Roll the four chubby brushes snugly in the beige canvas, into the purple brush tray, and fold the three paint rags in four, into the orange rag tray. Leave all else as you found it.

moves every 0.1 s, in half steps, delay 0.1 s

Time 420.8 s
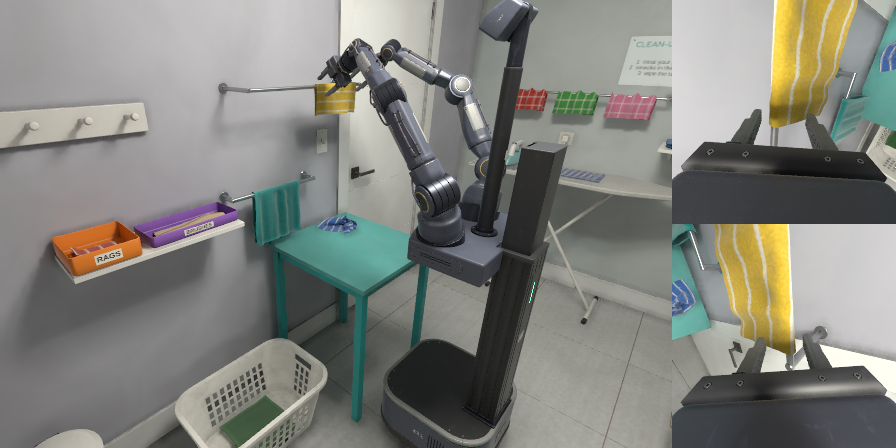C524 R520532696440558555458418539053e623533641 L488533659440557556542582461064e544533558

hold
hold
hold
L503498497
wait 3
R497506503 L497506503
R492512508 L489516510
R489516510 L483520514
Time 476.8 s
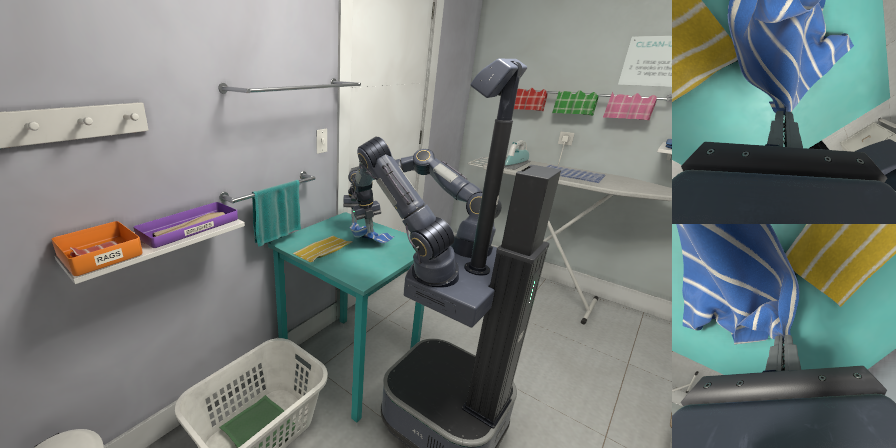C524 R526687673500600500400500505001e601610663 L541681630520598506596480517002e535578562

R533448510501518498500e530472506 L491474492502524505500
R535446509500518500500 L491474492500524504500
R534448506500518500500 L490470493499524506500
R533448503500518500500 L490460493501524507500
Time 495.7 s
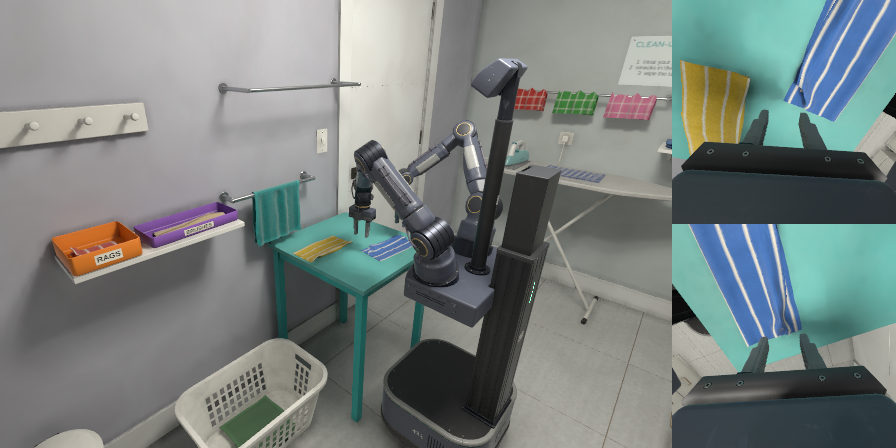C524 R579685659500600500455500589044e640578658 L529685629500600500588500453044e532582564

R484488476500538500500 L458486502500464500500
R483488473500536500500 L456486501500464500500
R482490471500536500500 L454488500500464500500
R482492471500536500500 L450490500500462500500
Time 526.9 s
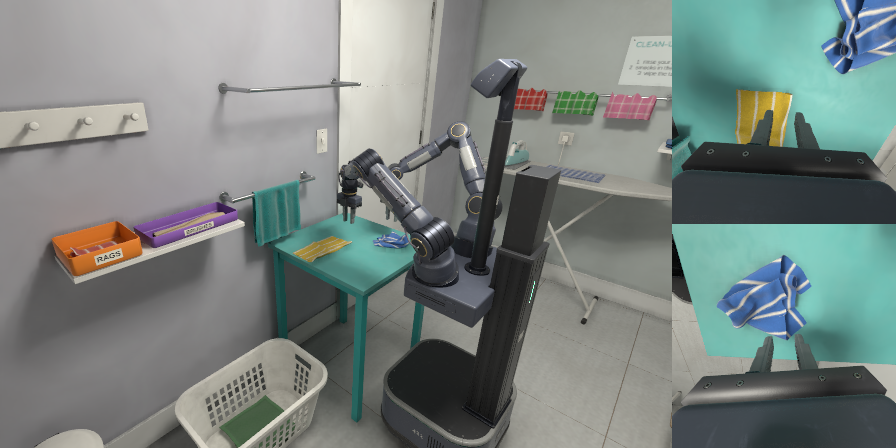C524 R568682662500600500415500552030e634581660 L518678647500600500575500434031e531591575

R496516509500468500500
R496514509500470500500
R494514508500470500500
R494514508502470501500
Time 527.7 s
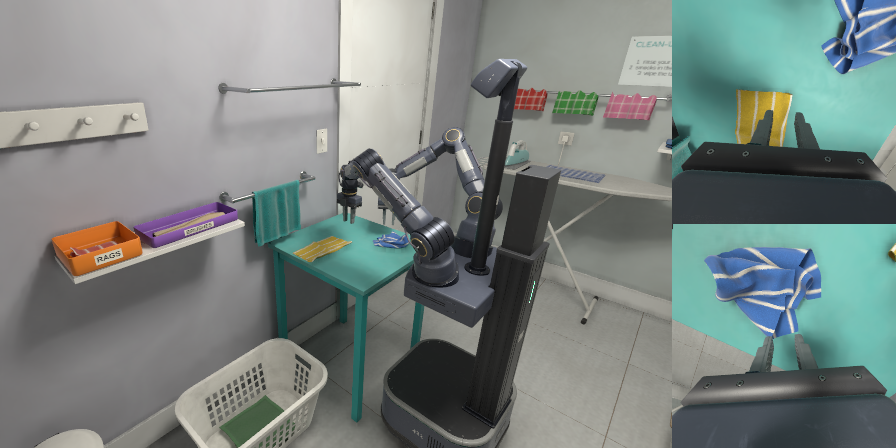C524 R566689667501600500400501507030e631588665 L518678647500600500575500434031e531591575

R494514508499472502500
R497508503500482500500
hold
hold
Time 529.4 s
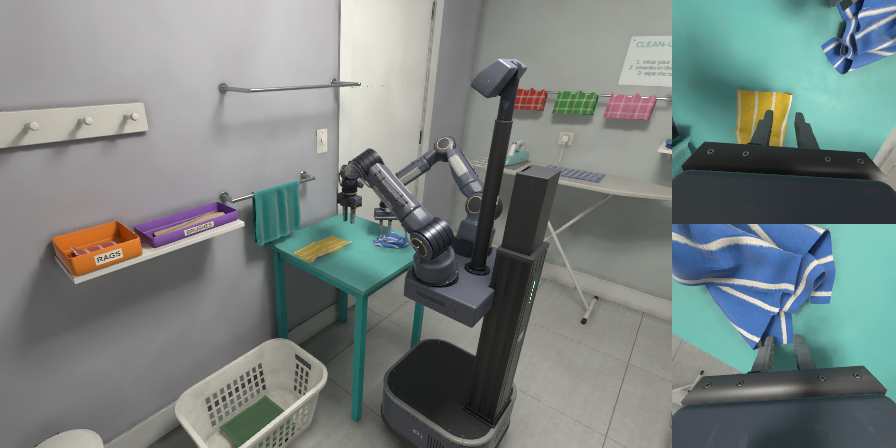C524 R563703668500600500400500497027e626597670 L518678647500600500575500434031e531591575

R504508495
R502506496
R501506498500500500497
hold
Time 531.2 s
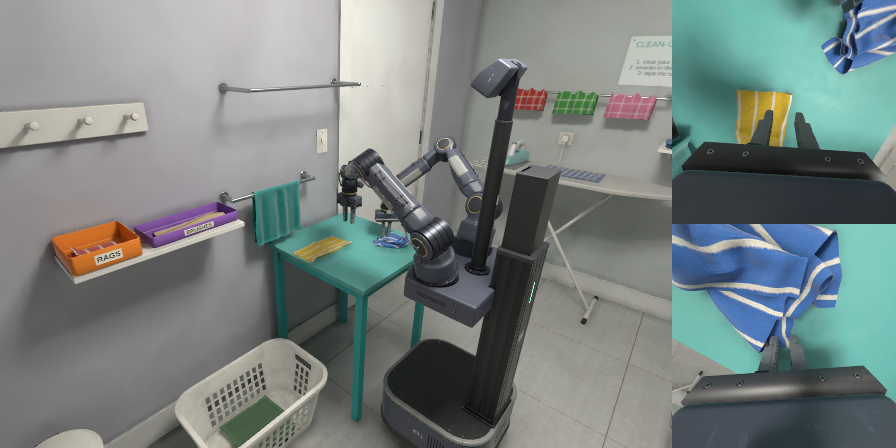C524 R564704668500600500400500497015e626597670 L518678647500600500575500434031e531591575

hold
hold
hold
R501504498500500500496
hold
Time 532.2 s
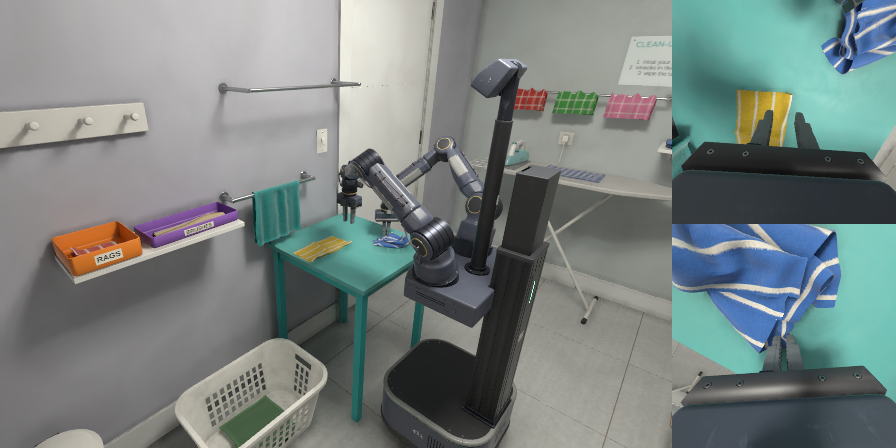C524 R564704668499600500400499497007e626597670 L518678647500600500575500434031e531591575

R503504499499500497504
R503504499500500500504
hold
hold
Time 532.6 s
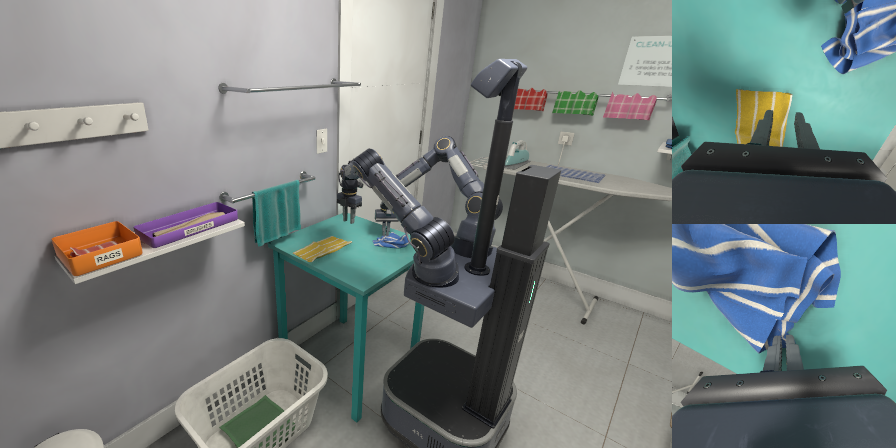C524 R564704668499600500400499497006e626597670 L518678647500600500575500434031e531591575

hold
hold
hold
R503502499
R503500499
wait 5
R501498503501502498500
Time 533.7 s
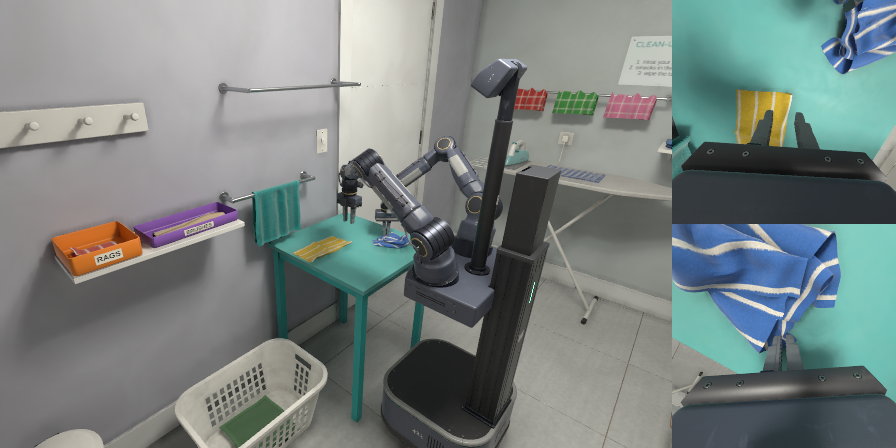C524 R564704668500600500400500497006e626597670 L518678647500600500575500434031e531591575

R502492505501506498500
R503490508500508500500
R503490508500508500504
R501490507500506500504
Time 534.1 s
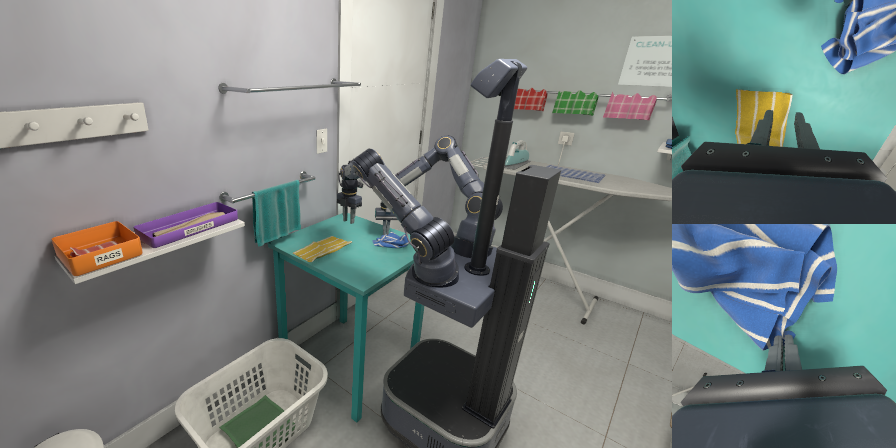C524 R564702669500600500400500501002e627596670 L518678647500600500575500434031e531591575

R501488507500506500500
hold
R500496500500502500504
hold
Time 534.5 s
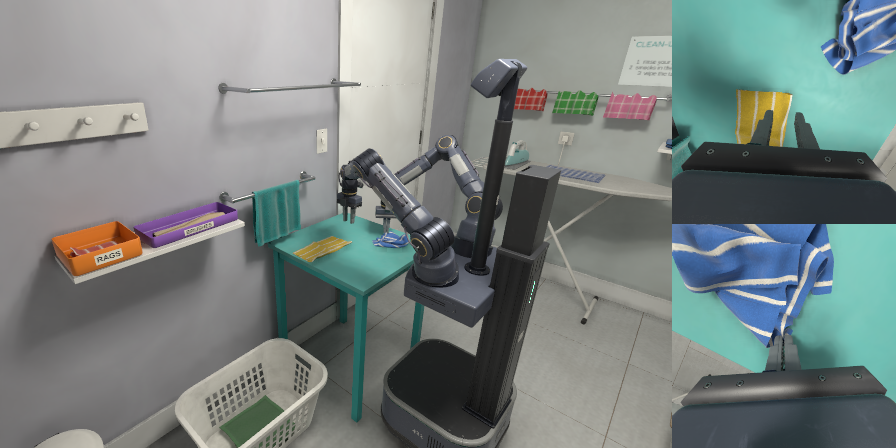C524 R564701671500600499400500504002e628596670 L518678647500600500575500434031e531591575

hold
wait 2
R508498506502510501500
R516496513502520501500
R522494520500524500500
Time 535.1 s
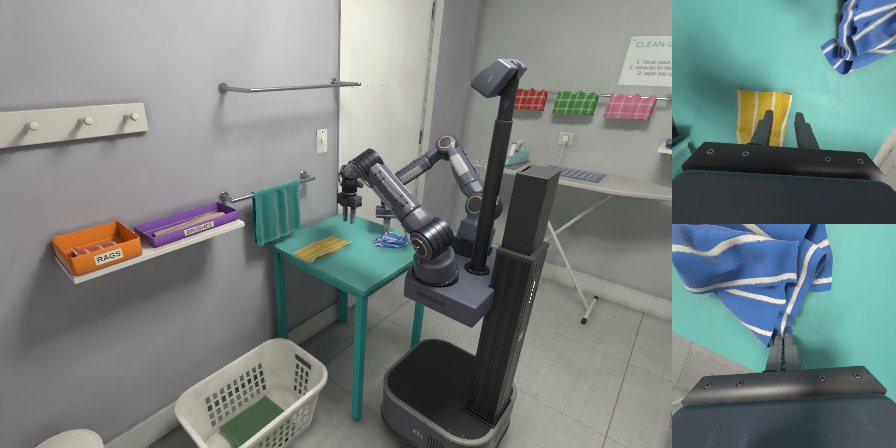C524 R566701672500600500401500511002e629595669 L518678647500600500575500434031e531591575

R522494525500522500500
R527494529500522500500
R529492530500524500500
R532492531500524500500
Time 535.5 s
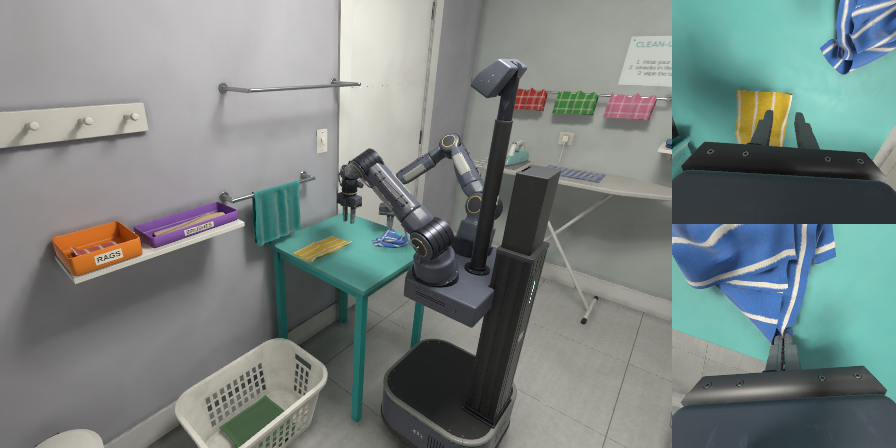C524 R571700678500600500404500528002e633593670 L518678647500600500575500434031e531591575

R532492531500522500500
R530494530500522500500
R529492530500524500500
R528494527501524498500
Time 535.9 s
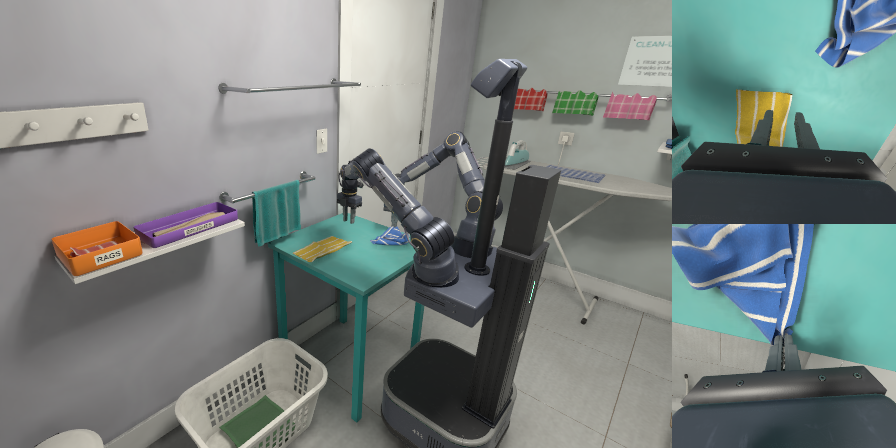C524 R578698685500600500410500544002e638591669 L518678647500600500575500434031e531591575

R526494524501522498500
R521494522500522500500
R517494516500522500500
R509496508
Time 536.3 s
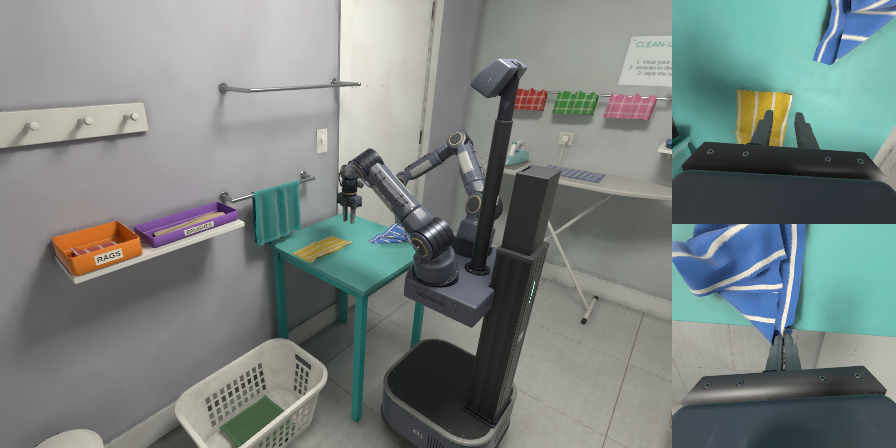C524 R582698690500600499418500557002e640591669 L518678648500600500575500434031e531591575

R504498502502504501500
hold
hold
hold
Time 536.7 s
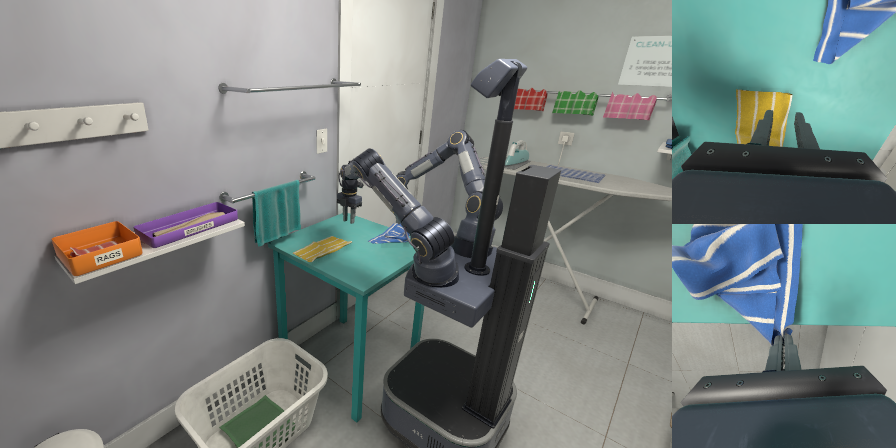C524 R583697690500600500420500560002e641590669 L518678648500600500575500434031e531591575

hold
R499498497
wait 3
L513506501500502500500
L524516506500504500497
L534524508500504500500
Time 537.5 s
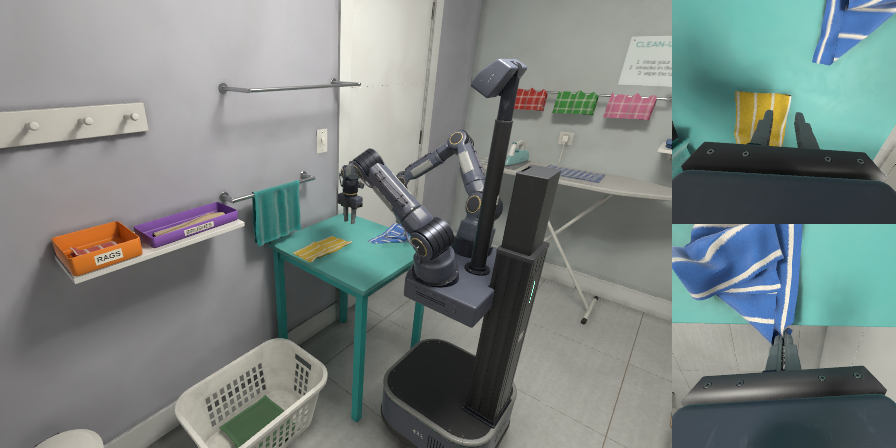C524 R583697690500600500420500560002e641590669 L519679648500600500574499433031e531591575

L537528509502504501500
L541532511502504501500
L545534511500504500500
L549534512500504500500
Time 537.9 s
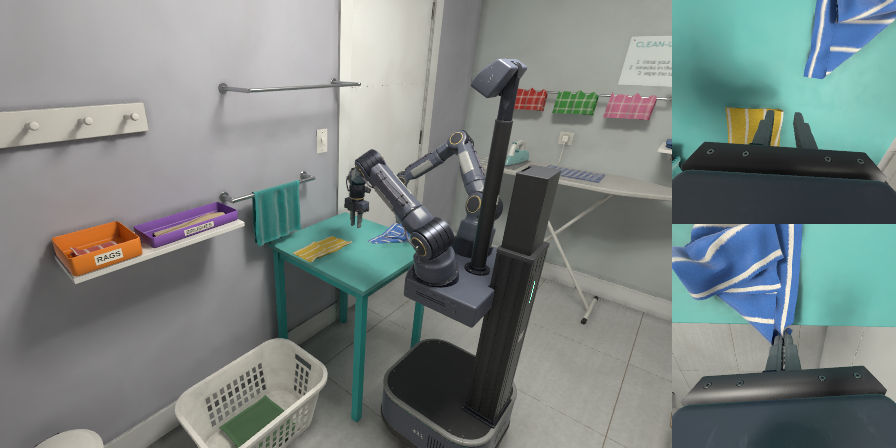C524 R583697690500600500420500560002e641590669 L527685650500600500572500431028e533593579

L549536512500504500497
L545532513500504500500
L541530511500504500500
L535524509502504501500
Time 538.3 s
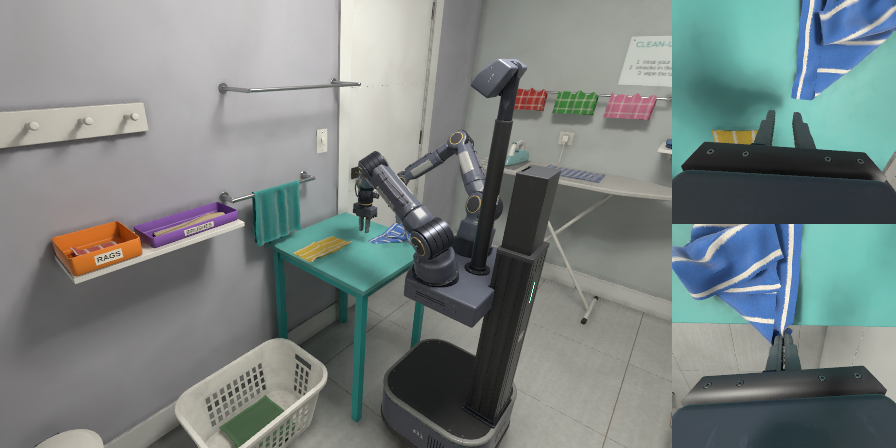C524 R583697690500600500420500560002e641590669 L538693654500600499570500428025e538596585

L528520506500504500500
L514510502
hold
hold
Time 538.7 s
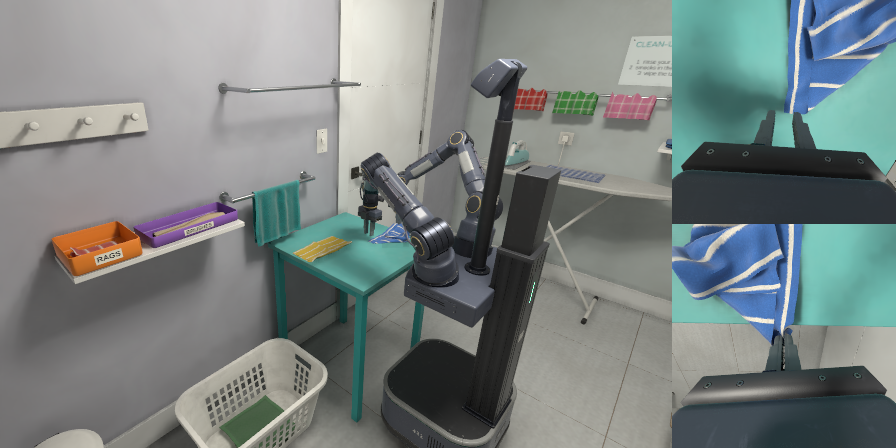C524 R583697690500600500420500560002e641590669 L542696655500600499569500427025e539598587

hold
hold
hold
L499498497
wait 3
L504508495
L509520493
L510526491
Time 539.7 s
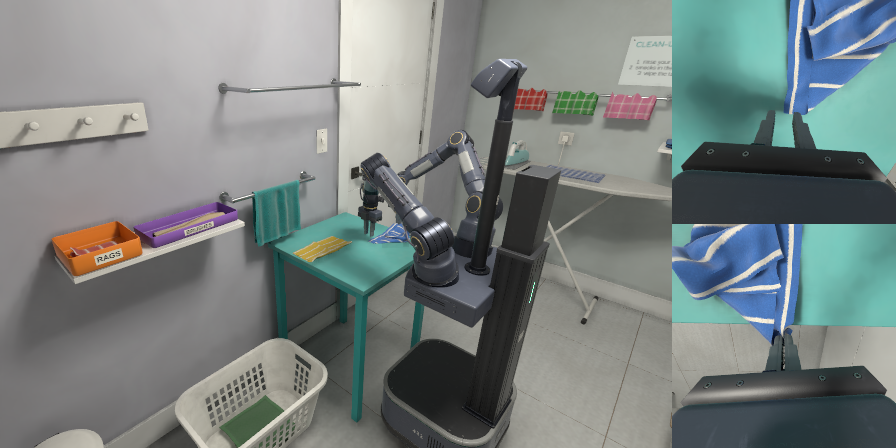C524 R583697690500600500420500560002e641590669 L543698654500600499568500427025e539598588

L510524491
L510516491
L510510491
L508506492
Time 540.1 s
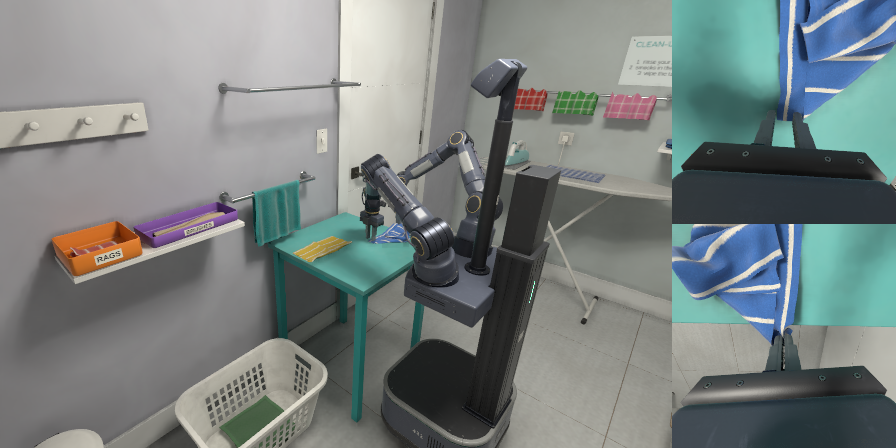C524 R583697690500600500420500560002e641590669 L545702653500600499568500427025e539599589

L505506493
L504506495
L502506496
L502506496
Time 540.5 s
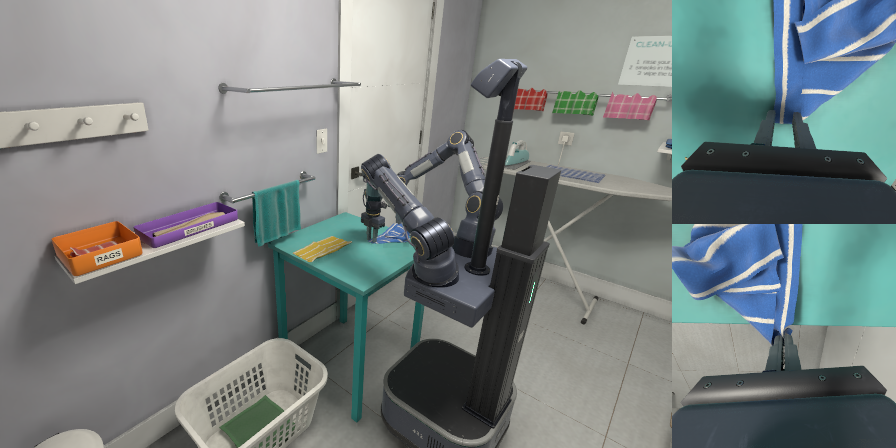C524 R583697690500600500420500560002e641590669 L546704652500600499569500427025e540599589

L499504497500500500497
L499502497
hold
L500502496502500501494
hold
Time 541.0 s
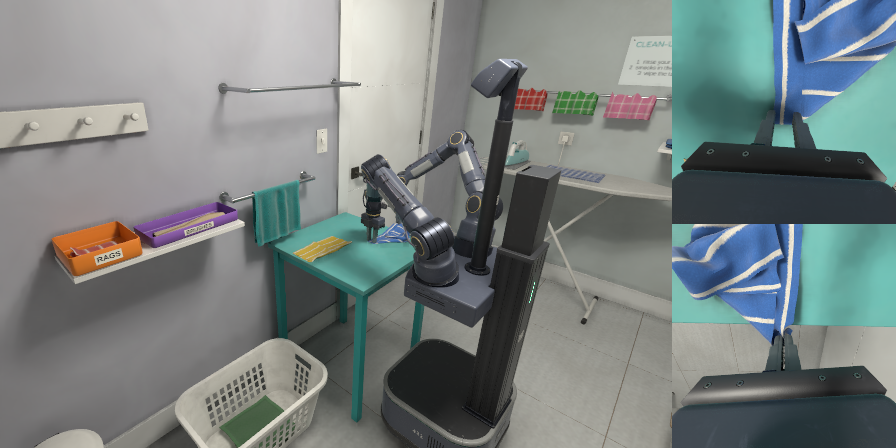C524 R583697690500600500420500560002e641590669 L546705652500600499569500427019e540599589

L501502498500500500500
hold
L501502498500500500497
hold
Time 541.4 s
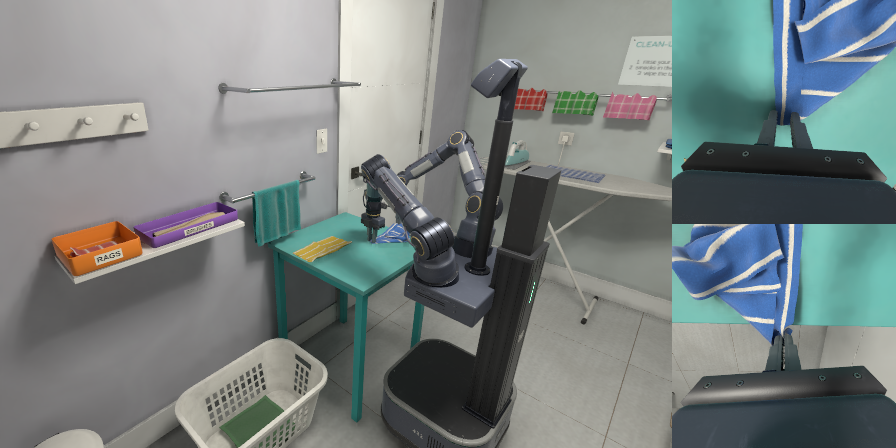C524 R583697690500600500420500560002e641590669 L546705652500600500569500427019e540599589

hold
hold
L500502496500500500495
hold
hold
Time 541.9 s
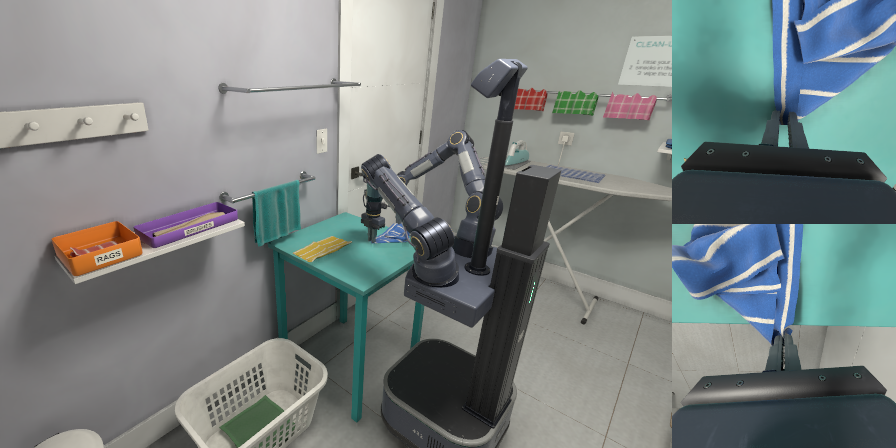C524 R583697690500600500420500560002e641590669 L546704652500600500569500427012e540599589

hold
L499502497500500500496
hold
L499502497500500500497
hold
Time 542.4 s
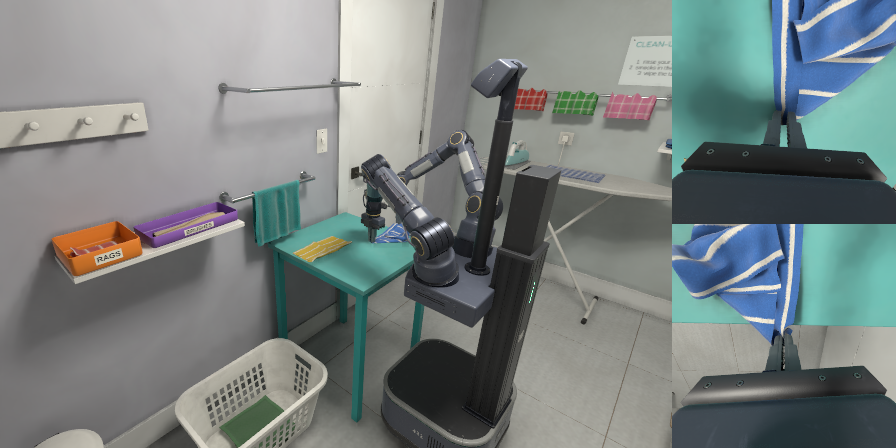C524 R583697690500600500420500560002e641590669 L546704652500600500569500427007e540599589

hold
hold
L500502496500500500497
hold
hold
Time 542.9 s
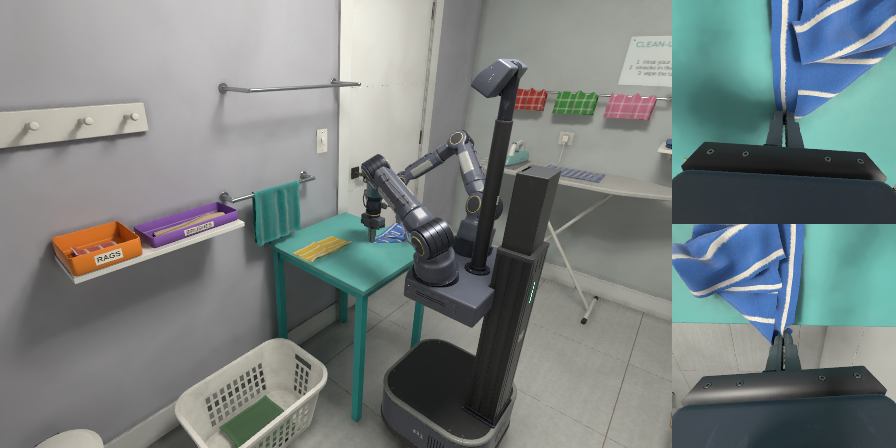C524 R583697690500600500420500560002e641590669 L546705652500600500569500427004e540599589

hold
L499502497500500500497
hold
hold
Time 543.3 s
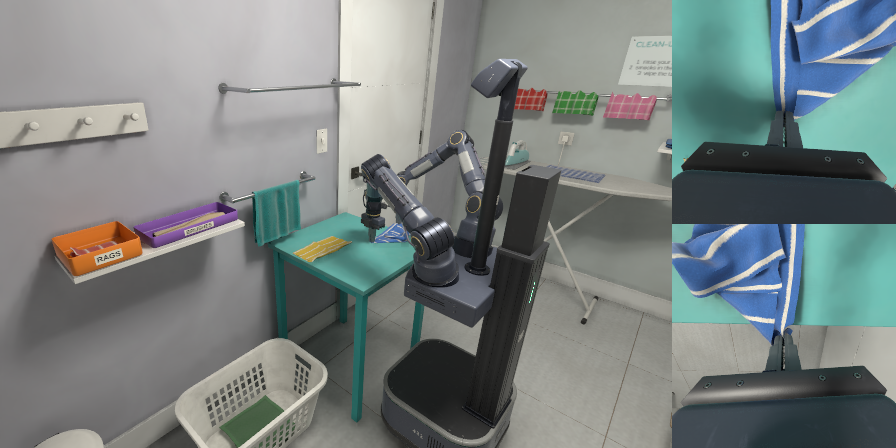C524 R583697690500600500420500560002e641590669 L546705652500600500569500427002e540599589

R499488497 L499490497500500500504
R499476497500502500500 L499478497
R499468497 L501466498
R499464497500502500500 L501460498500498500500
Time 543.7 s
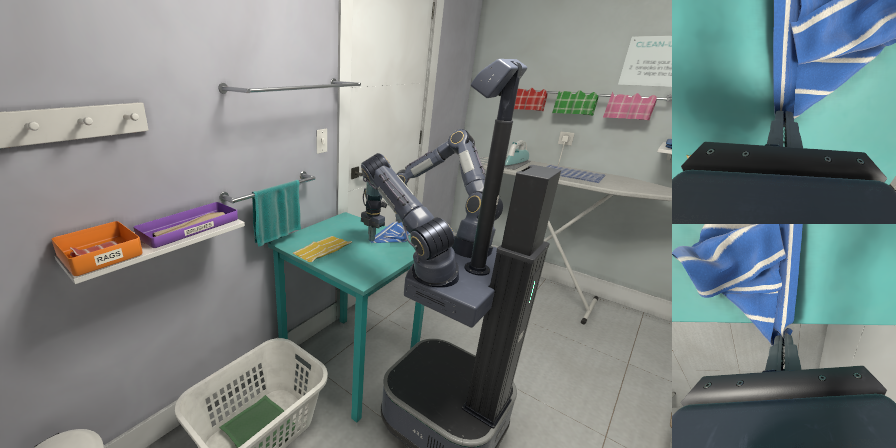C524 R583695690500600500420500560002e641589668 L545702652500600500569500427002e540598588

R498462495500502500500 L497456497
R497458497500502500500 L495454496
R495454496500504500500 L496448494
R495452496 L496446494500498500500
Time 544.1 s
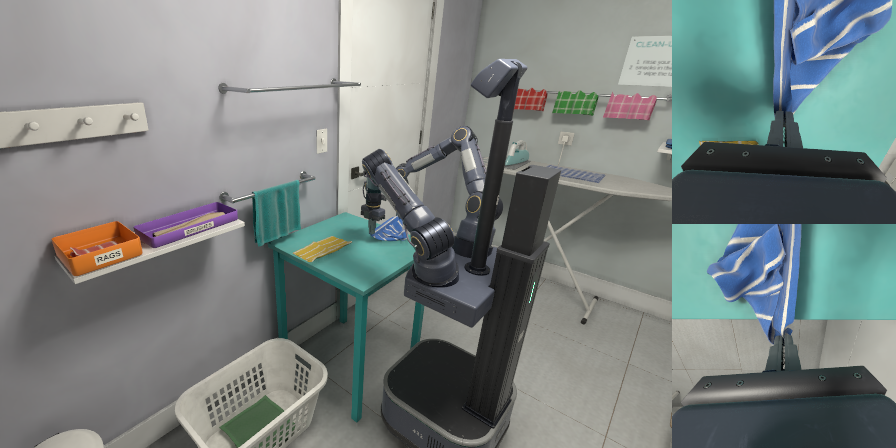C524 R582686690500600500421500561002e643585666 L545693652500600500569500428002e540594585

R494450493 L494444493
R491448492500502500500 L490442493
R489446491e504490491 L489440491
R487446490500502500500 L488440488500498500500
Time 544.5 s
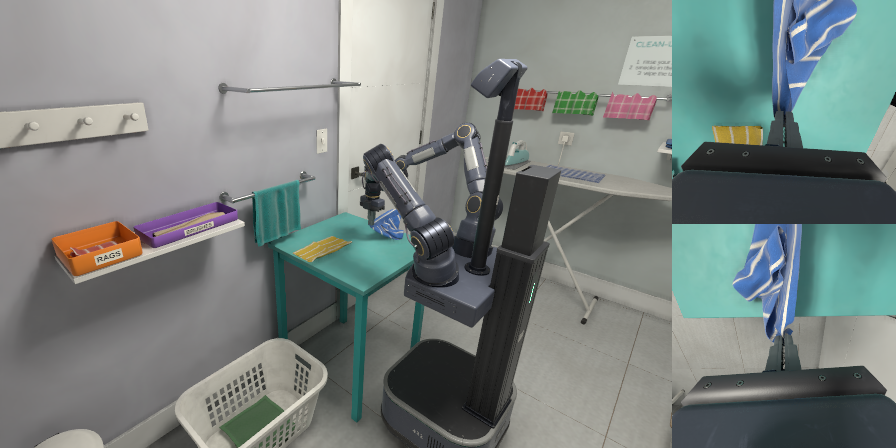C524 R580676689500600500422500563002e644581662 L543680651500600500570500429002e540588581

R486448492500502500500 L486440487
R483446488500502500500 L482440486
R481446488500504500500 L480440485
R480448487 L480442485500498500500
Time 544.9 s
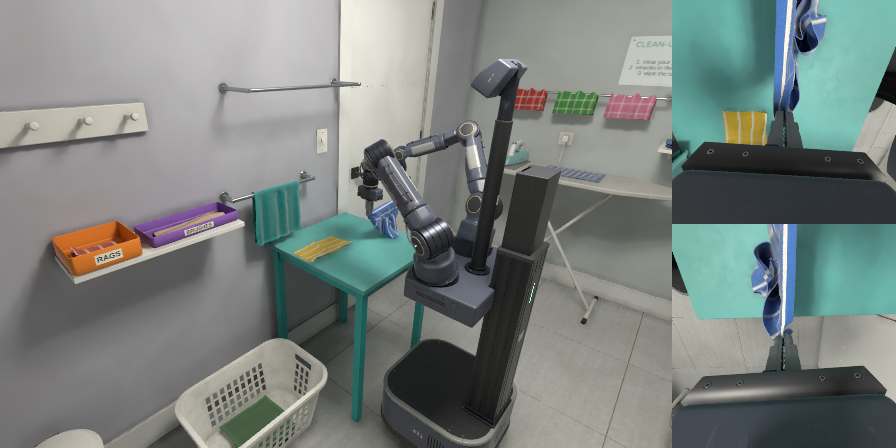C524 R577664687500600500423500564002e645578659 L540668649500600500571500429002e540583575

R480450487 L477442483
R478450486500502500500 L475444483
R476452485 L473446482
R476454485501502498500 L474450480500498500500
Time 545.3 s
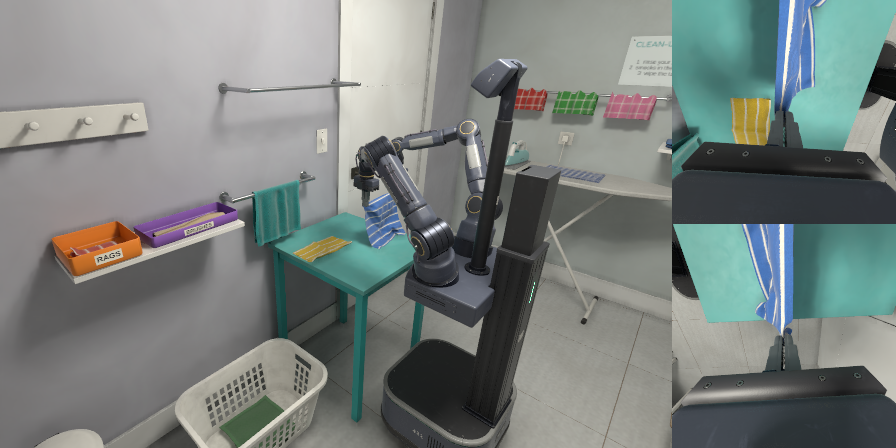C524 R571653684500600500424500565002e643576656 L534654645500600500571500430002e540578568

R476458485501502498500 L474454480
R476460485500502500500 L472454479
R476464485 L474460480
R478466486500504500500 L474462480499498502500
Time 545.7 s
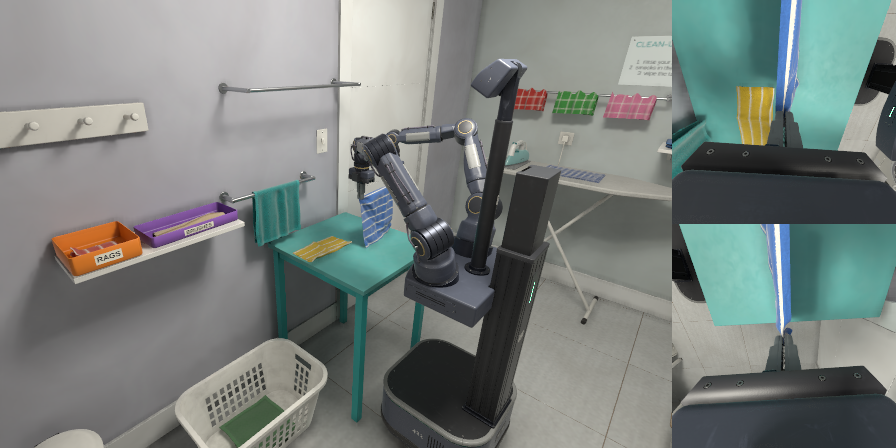C524 R567645682500600500425500566002e640576655 L529646642500600500572500430002e540576565

R480468487 L475466483
R481472488 L477470483500498500500
R483478488500502500500 L479476482
R487482490 L482480486
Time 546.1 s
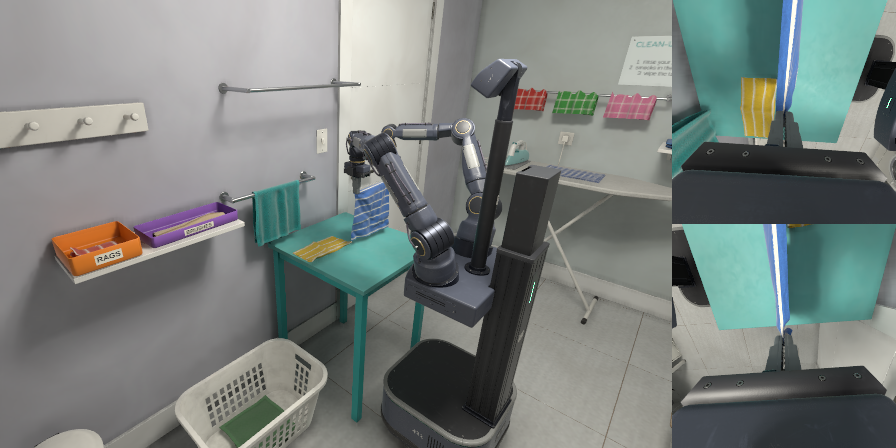C524 R562639679500600499426501568002e636575654 L524639638500600500573500431002e539575561

R493488495 L489488491
L496496494
R502498501
hold
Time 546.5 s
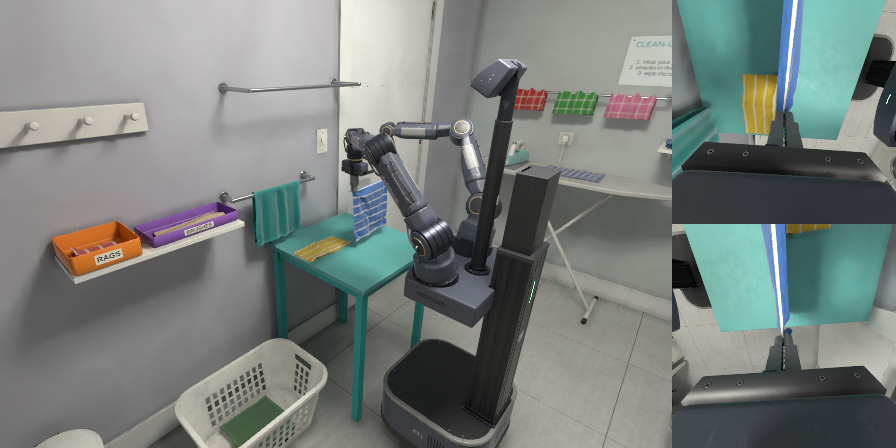C524 R560637678500600499427501568002e635576654 L522637638500600500573500431002e539575560

hold
hold
hold
hold
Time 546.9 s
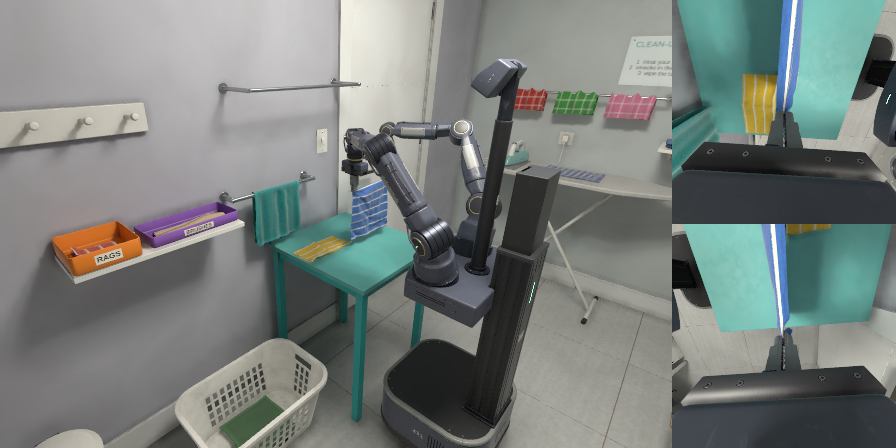C524 R560637678500600499426501568002e635576654 L522637637500600500573500431002e539575560

hold
hold
hold
hold
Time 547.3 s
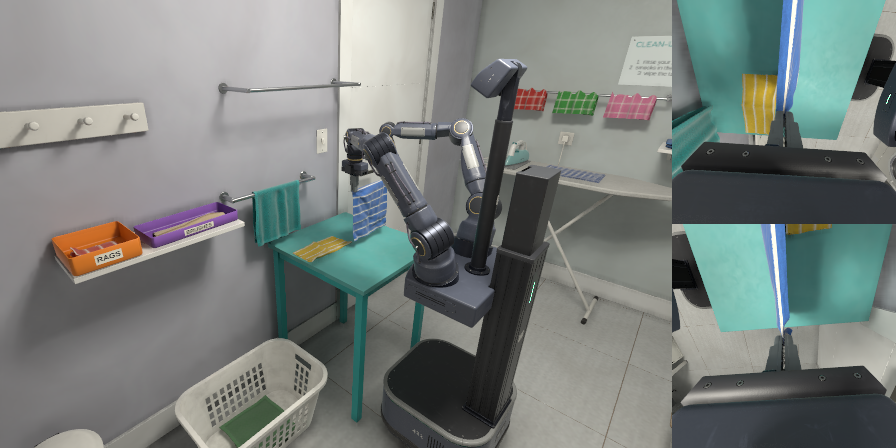C524 R560637678500600499426501568002e635576654 L522637637500600500573500431002e539575560

hold
hold
hold
hold
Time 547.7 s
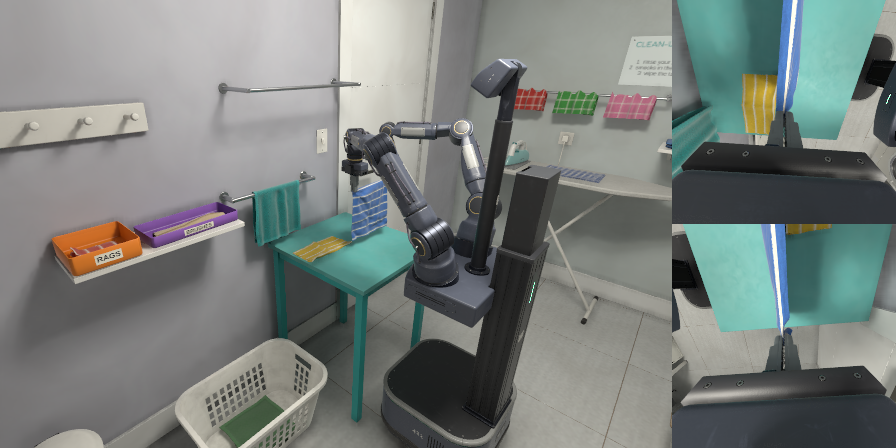C524 R560637678500600499426501568002e635576654 L522637637500600500573500431002e539575560

hold
hold
hold
hold
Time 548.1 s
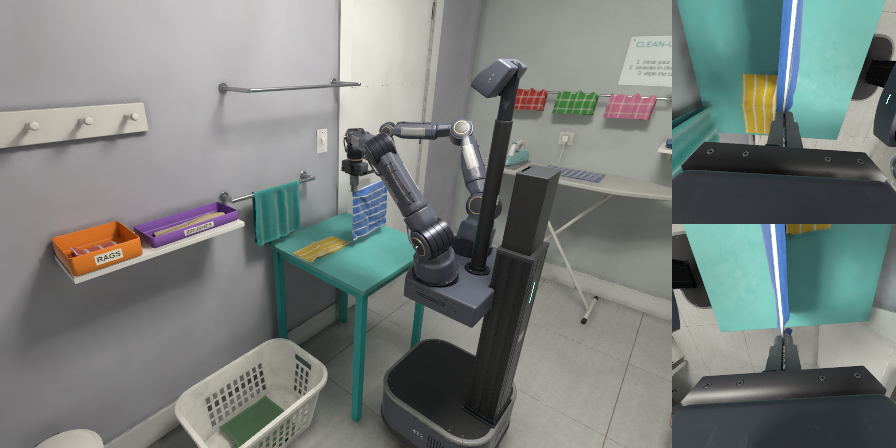C524 R560637678500600499426501568002e635576654 L522637637500600500573500431002e539575560

hold
hold
hold
R505502509 L501502507
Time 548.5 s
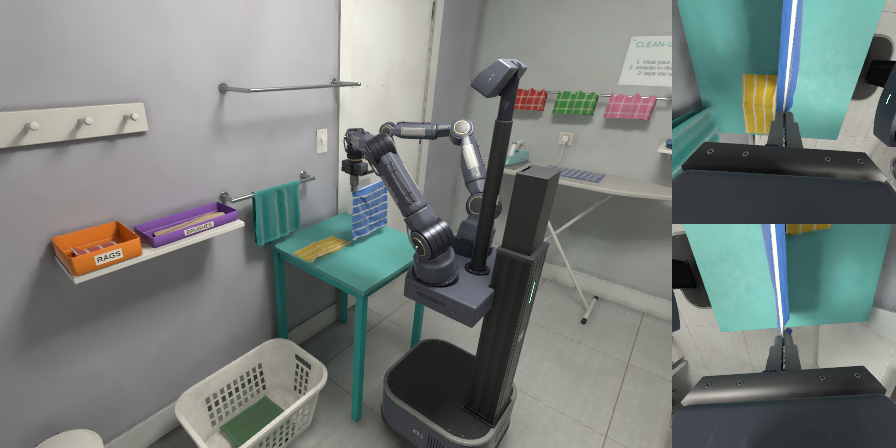C524 R560637678500600499426501568002e635576654 L522637637500600500573500431002e539575560

R507504518 L502504516
R508506527 L505506524
R508506532 L505506528
R508506536 L504506530
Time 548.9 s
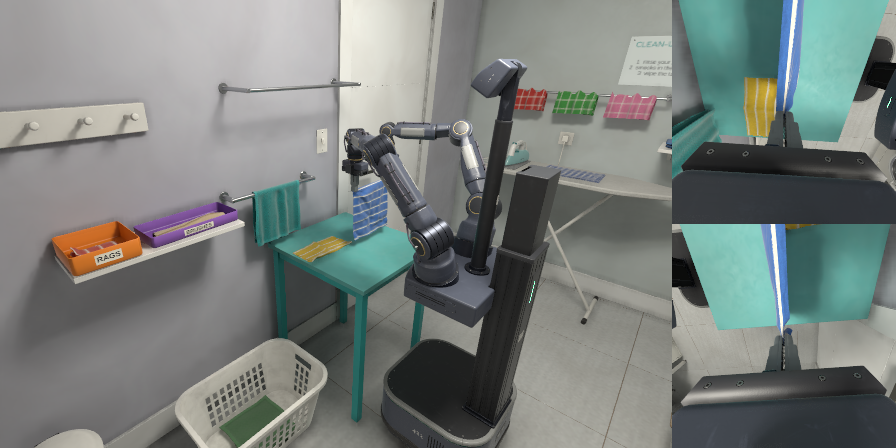C524 R561638682500600499427501568002e634576655 L523638642500600500573500431002e539576564

R509506539 L505506535
R509506539 L506508537
R510508542 L506508537
R510508543 L508508538
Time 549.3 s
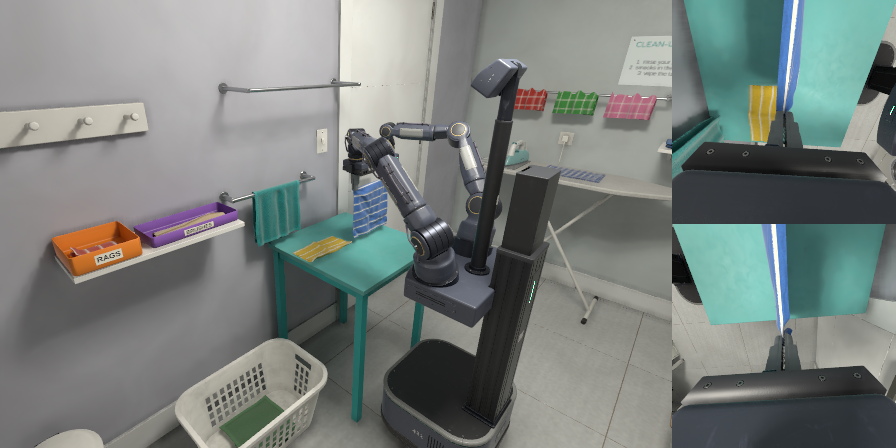C524 R562640691500600499426501568002e633579658 L524640650500600500573500431002e540582573

R509508541 L507508535
R508506536 L505508533
R508506532 L505506528
R510504528 L505506524
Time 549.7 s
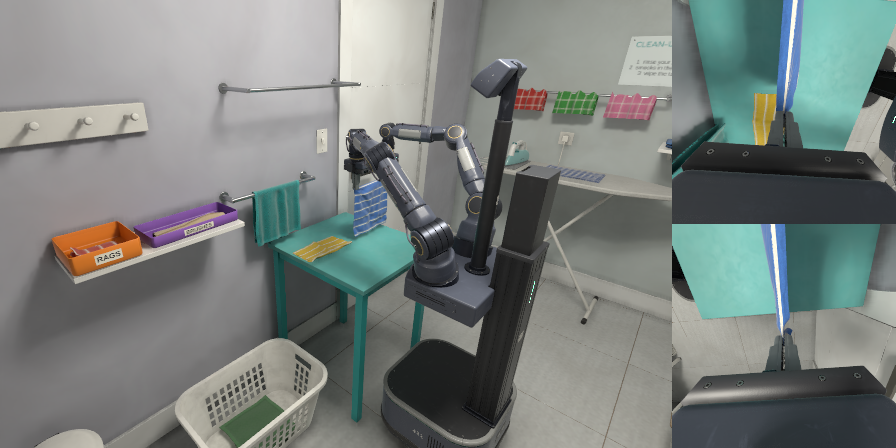C524 R563641699500600499427501568002e632582661 L525641658500600500573500431002e542587581

R508506523 L503506519
R508512512 L505514509
R508522501 L505522498
R508526497 L505528493
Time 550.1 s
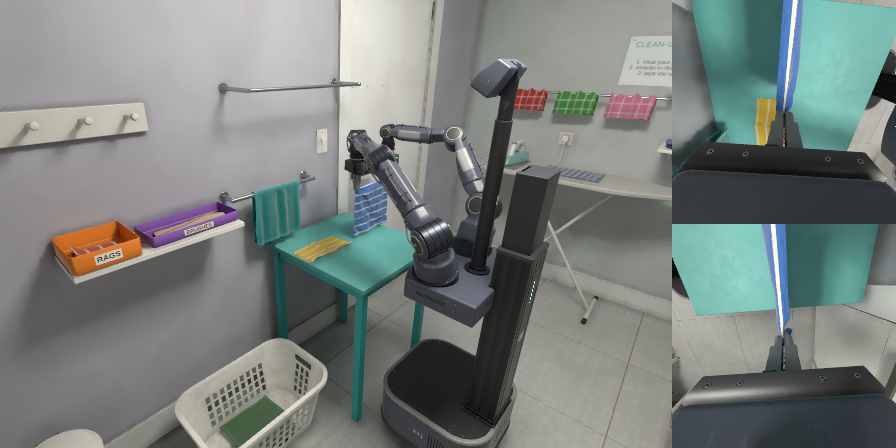C524 R564643702500600499426501568002e631584662 L526643661500600500573500431002e543590584

R509528495 L506530492
R518528488 L513528484
R528526480 L524526475e488484477
R533524473e536488498 L530524470
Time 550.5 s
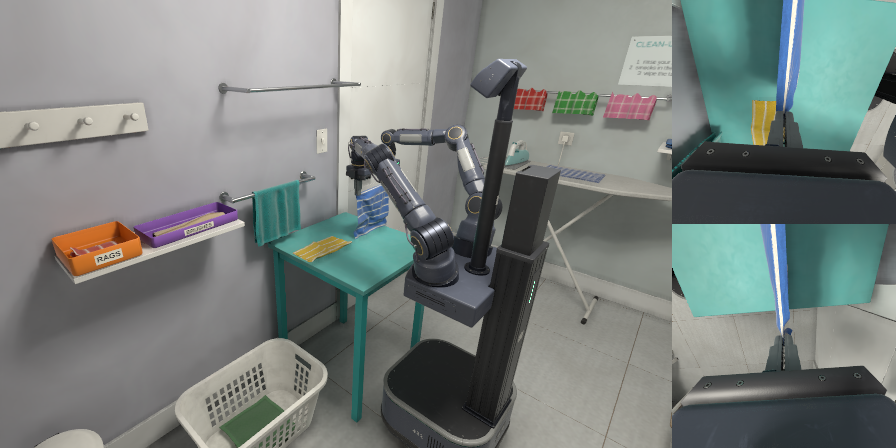C524 R567650699500600499426501568002e636582661 L529650658500600500573500431002e541587580

R533524473 L529526469
R533526475 L530526471
R533524475 L530526471
R534526476 L530528471
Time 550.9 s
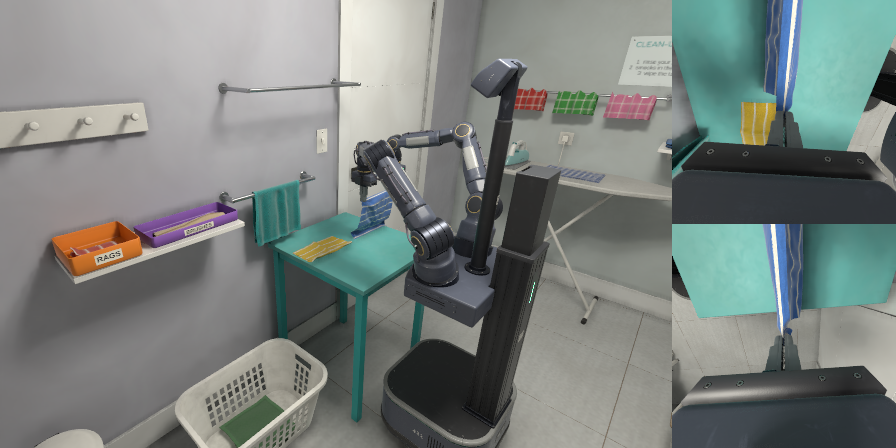C524 R573656693500600499427500568002e642579660 L535656653500600500573500431002e541583575

R535530474 L530530470
R533532473 L530530470
R533530473 L530532470
R533530475 L530532471
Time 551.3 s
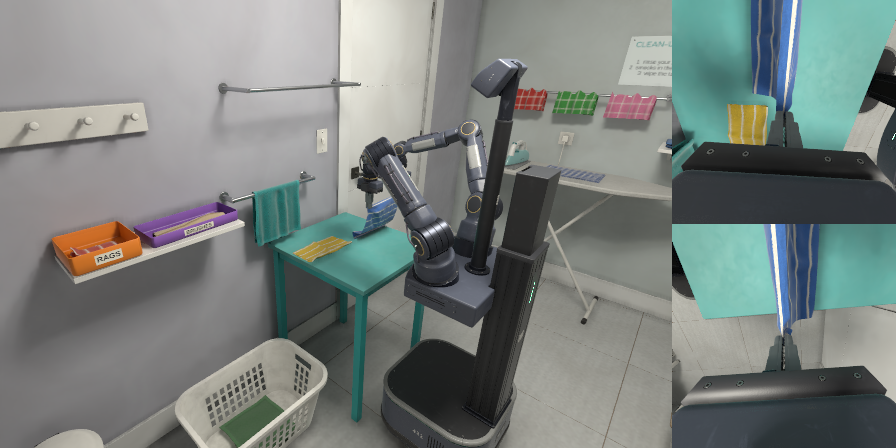C524 R580662688500600499427500568002e647577658 L541662647500600500573500431002e541580572

R533532473 L530532470
R533532473 L530532470
R533530473 L530532470
R533530473 L530532470
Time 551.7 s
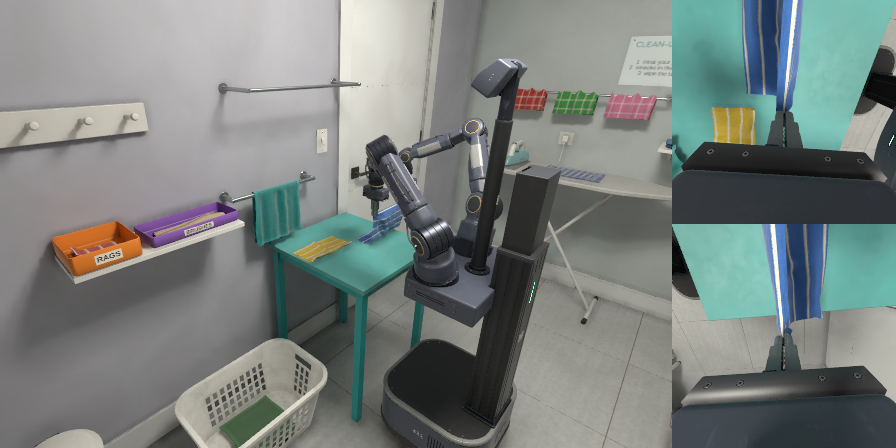C524 R586669682500600499427500568002e651575656 L548669642500600500573500431002e542578570

R533530473 L530532470
R535532474 L530532470
R533528473 L530528470
R533516473 L530516470
